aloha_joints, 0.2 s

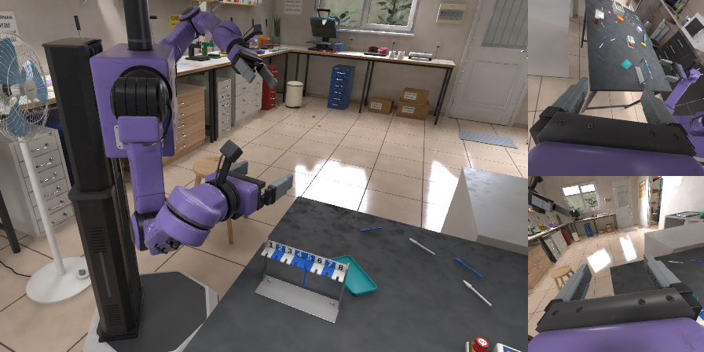R joints -1 7 -108 124 50 146 -107, 313 -416 224, 69 72 -7, 72 -69 3, 94. L joints 141 56 67 141 83 31 47, 382 -8 333, 42 -76 -50, -76 -59 27, 94. Torso joints 712. Camera 183 -986 513, 20 87 -44, 98 -20 5
[2.457, 0.969, 1.161, 2.458, 1.451, 0.543, 0.822, 1.00, -0.014, 0.122, -1.887, 2.171, 0.866, 2.547, -1.874, 1.00, 0.712]

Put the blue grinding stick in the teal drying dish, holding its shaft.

[2.458, 0.967, 1.161, 2.458, 1.449, 0.544, 0.825, 1.00, -0.015, 0.122, -1.886, 2.171, 0.867, 2.547, -1.875, 1.00, 0.712]
